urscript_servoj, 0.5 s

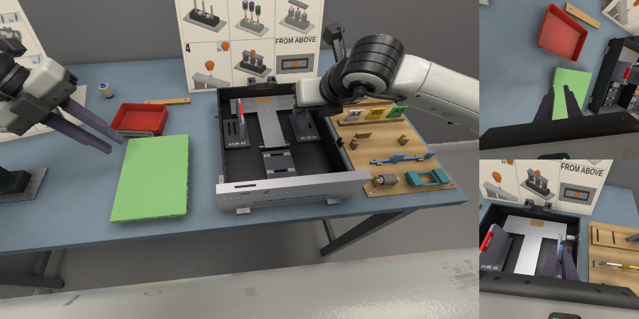R joints 64 51 -66 119 -134 83 62, 539 -211 62, 57 1 -82, 2 -100 0, 12. L joints 68 62 -60 102 -78 86 58, 454 241 84, 1 -43 -90, 35 -84 40, 24. Torso joints 343. Base. Head -6 56. Camera 141 -7 444, 56 -5 -83, -10 -100 0
servoj([1.1141, 0.8845, -1.1600, 2.0745, -2.3383, 1.4561, 1.0760]) # right
rq_move(232) # right
servoj([1.1836, 1.0874, -1.0529, 1.7748, -1.3637, 1.4996, 1.0129]) # left
rq_move(207) # left
set_torso([0.343])
set_base([0.000, 0.000, 0.0000])
set_head([-0.0984, 0.9778])

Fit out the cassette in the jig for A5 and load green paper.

rq_move(200) # right
set_base([0.000, 0.000, -0.0001])
